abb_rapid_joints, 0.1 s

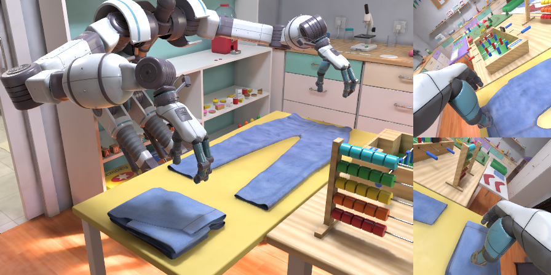R joints 74 74 -34 102 -117 73 -148, 729 -551 161, -8 1 -100, 98 -19 -8, 84, tips 22 6 153, 30 111 155, 6 109 154. L joints 102 52 -61 108 53 -80 48, 799 233 189, -1 1 -100, -100 4 1, 84, tips 21 -6 153, 30 -110 155, 6 -110 154. Torso joints 329. Base. Camera 1345 -1261 635, -57 73 -39, 79 61 -2
T_ROB_R: MoveAbsJ [74.4,74.5,-33.6,101.5,-117.3,72.8,-147.8], vmax, fine, tool0;
T_ROB_R: g_MoveTo 84.0;
T_ROB_R: Set_thumb [21.7,5.7,153.2];
T_ROB_R: Set_index [29.6,110.7,154.9];
T_ROB_R: Set_middle [6.0,109.5,154.4];
T_ROB_L: MoveAbsJ [101.5,52.3,-61.2,108.4,52.8,-79.8,48.2], vmax, fine, tool0;
T_ROB_L: g_MoveTo 83.6;
T_ROB_L: Set_thumb [21.4,-6.2,153.4];
T_ROB_L: Set_index [29.6,-110.1,154.5];
T_ROB_L: Set_middle [6.1,-110.3,154.3];
Set_torso [328.9];
Set_base [0.0,0.0,0.0];

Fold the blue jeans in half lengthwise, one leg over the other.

T_ROB_R: MoveAbsJ [77.0,69.0,-35.0,101.2,-121.5,74.6,-147.5], vmax, fine, tool0;
T_ROB_R: g_MoveTo 76.0;
T_ROB_R: Set_thumb [21.7,10.7,153.2];
T_ROB_R: Set_index [29.6,107.6,154.9];
T_ROB_R: Set_middle [6.0,104.5,154.4];
T_ROB_L: MoveAbsJ [99.8,51.6,-61.5,105.7,51.4,-76.6,46.7], vmax, fine, tool0;
T_ROB_L: g_MoveTo 75.7;
T_ROB_L: Set_thumb [21.4,-10.2,153.4];
T_ROB_L: Set_index [29.6,-105.1,154.5];
T_ROB_L: Set_middle [6.1,-105.3,154.3];
Set_base [-0.2,0.1,0.0];
